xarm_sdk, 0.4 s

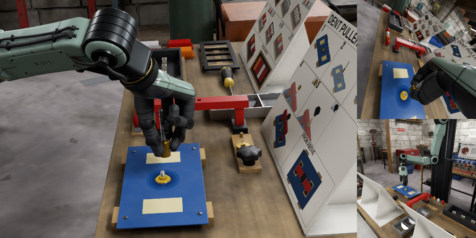R 472 -181 95, 2 0 -100, 80 60 1, 10, tips 20 38 149, 31 68 150, 8 67 150, -13 52 67. Camera 262 -1073 534, 24 89 -39, 96 -28 -5
arm.set_servo_cartesian([471.7, -181.2, 95.2, 179.3, 0.8, 126.6])
arm.set_gripper_position(75)
arm.move_thumb(19.8, 38.1, 148.5)
arm.move_index(30.6, 67.9, 150.4)
arm.move_middle(8.0, 66.9, 149.6)
arm.move_ring(-13.3, 51.9, 67.0)

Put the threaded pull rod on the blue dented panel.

arm.set_servo_cartesian([465.3, -186.1, 83.6, 179.7, 0.4, 134.8])
arm.set_gripper_position(0)
arm.move_thumb(21.4, 50.5, 145.3)
arm.move_index(28.9, 60.0, 147.6)
arm.move_middle(7.7, 62.9, 147.7)
arm.move_ring(-13.2, 52.0, 67.0)
